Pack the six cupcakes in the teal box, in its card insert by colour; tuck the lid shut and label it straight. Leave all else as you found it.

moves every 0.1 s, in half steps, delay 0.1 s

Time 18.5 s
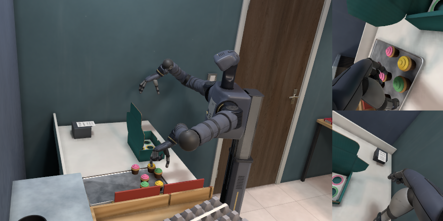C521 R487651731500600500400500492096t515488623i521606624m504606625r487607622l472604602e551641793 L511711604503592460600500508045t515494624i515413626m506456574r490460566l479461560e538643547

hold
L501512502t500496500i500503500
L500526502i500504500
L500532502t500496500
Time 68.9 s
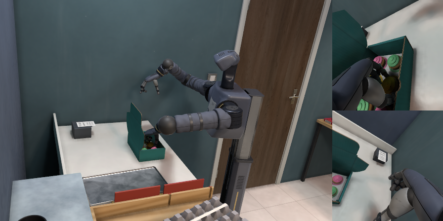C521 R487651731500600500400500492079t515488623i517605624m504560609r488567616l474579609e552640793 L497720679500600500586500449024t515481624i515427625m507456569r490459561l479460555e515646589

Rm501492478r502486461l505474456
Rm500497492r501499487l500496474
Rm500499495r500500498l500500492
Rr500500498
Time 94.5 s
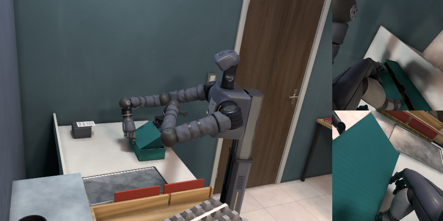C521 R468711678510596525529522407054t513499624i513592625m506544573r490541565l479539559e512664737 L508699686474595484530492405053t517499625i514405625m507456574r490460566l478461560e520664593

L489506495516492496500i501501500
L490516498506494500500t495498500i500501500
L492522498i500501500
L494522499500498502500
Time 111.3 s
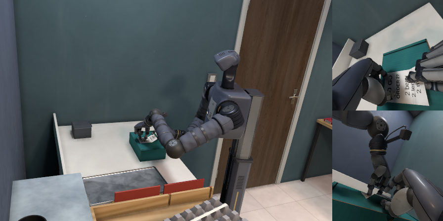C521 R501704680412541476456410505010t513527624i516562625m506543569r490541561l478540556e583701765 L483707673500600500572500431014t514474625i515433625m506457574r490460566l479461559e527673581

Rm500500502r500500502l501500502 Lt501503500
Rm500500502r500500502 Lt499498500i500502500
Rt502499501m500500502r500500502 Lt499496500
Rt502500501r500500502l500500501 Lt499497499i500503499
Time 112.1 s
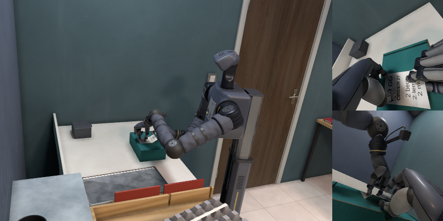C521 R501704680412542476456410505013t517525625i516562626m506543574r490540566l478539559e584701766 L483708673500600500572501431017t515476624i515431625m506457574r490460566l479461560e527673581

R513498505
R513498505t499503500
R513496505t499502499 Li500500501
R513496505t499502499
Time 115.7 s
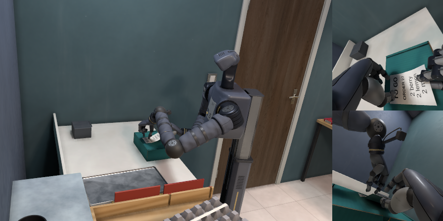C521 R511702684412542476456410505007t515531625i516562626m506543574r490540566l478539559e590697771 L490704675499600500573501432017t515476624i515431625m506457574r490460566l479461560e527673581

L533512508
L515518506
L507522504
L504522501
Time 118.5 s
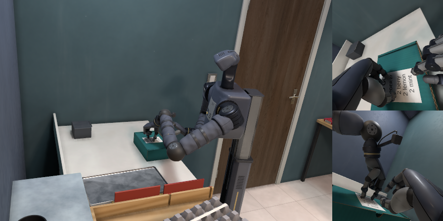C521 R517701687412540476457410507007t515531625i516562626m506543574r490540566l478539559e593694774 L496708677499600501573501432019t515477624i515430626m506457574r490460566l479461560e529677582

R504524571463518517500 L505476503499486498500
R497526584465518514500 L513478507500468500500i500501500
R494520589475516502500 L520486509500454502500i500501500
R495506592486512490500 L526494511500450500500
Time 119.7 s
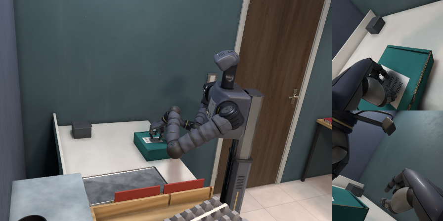C521 R515698718409541500459410516007t515531625i516562626m506543574r490540566l478539559e594678788 L504708680502600500598498482020t515478625i515429625m506457574r490460566l479461560e529683598

L502508500501502504500
L504508501503502511500
L504508499503500511500
L502508499500500506500
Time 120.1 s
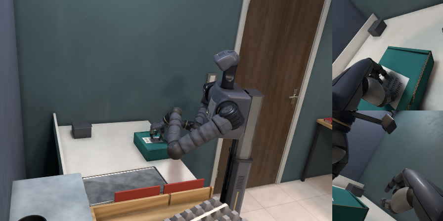C521 R515698718409541500459410516007t515531625i516562626m506543574r490540566l478539559e594678788 L504708681496600502598505481019t514477624i515429625m506457574r490460566l479461560e530683597

R500500500 L500508500
Lt501501500
Lt502501500
Rt500492500i500508500 L500498498t502510500i500492500
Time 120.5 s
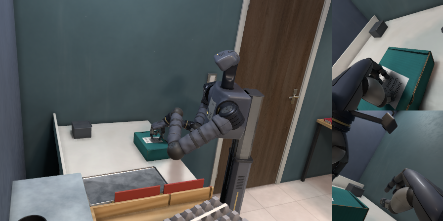C521 R515698718409541500459410516007t515531625i516562626m506543574r490540566l478539559e594678788 L504708681494600502598506481019t514477624i515429625m506457574r490460566l479461560e530684597

Rt500488500i500512500 L500482498t503517500i500487500
Ri499511500 L502462492500504500500t501515500
L506450477500508500500t499506500
L512448452500512498500t499500500
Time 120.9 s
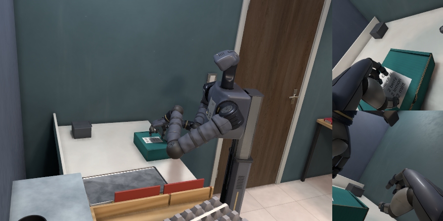C521 R515698718409541500459410516023t515521625i515574626m506543574r490540566l478539559e594678788 L504703679495600501598506479040t516492624i515417626m506457574r490460566l479461560e529682597

L521454425501518496500e504478420
R500500498 L526456414499518496500e509474409
L527452418498514493500
L525456434498510493500
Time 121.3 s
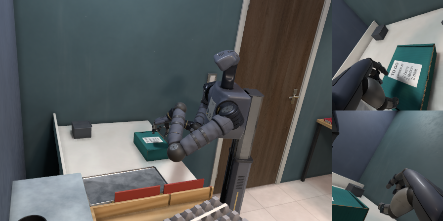C521 R515698718409541500459410516025t515519625i515575626m506543574r490540566l478539559e594678788 L509692663497600502595503468040t515491624i515416625m506457574r490460566l479461560e530678582

L520468455497506495500e503474457
L511480474497504497500e497472472
L503490488
hold
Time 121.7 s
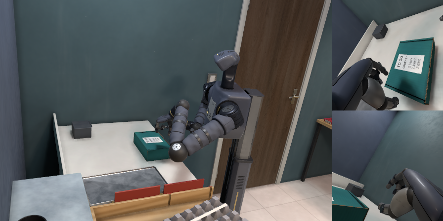C521 R515698718409541500459410516025t515519625i515575626m506543574r490540566l478539559e594678788 L513686654500600500593500464040t515491624i515416625m506457574r490460566l479461560e531672572

hold
hold
hold
hold
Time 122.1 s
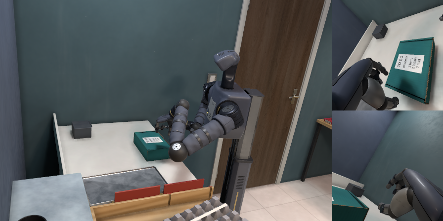C521 R515698718409541500459410516025t515519625i515575626m506543574r490540566l478539559e594678788 L513686654500600500593500464040t515491624i515416625m506457574r490460566l479461560e531672572

hold
hold
hold
hold
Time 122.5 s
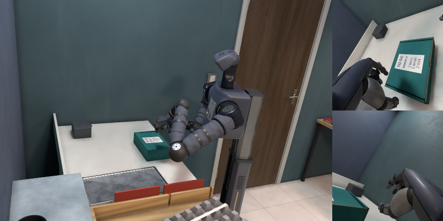C521 R515698718409541500459410516025t515519625i515575626m506543574r490540566l478539559e594678788 L513686654500600500593500464040t515491624i515416625m506457574r490460566l479461560e531672572

hold
hold
hold
hold
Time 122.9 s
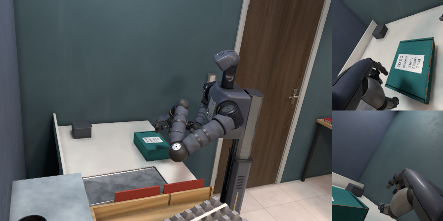C521 R515698718409541500459410516025t515519625i515575626m506543574r490540566l478539559e594678788 L513686654500600500593500464040t515491624i515416625m506457574r490460566l479461560e531672572

hold
hold
hold
hold
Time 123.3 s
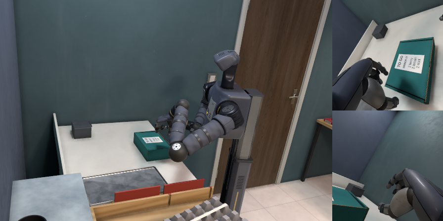C521 R515698718409541500459410516025t515519625i515575626m506543574r490540566l478539559e594678788 L513686654500600500593500464040t515491624i515416625m506457574r490460566l479461560e531672572

done
